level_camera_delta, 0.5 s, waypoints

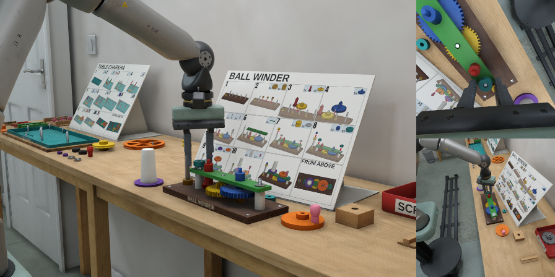R -23 248 1133, 1 100 0, -99 1 -13, 34. Base. Camera 328, 0 17 98, 100 1 0

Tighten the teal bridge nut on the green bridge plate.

R501490501500364500498
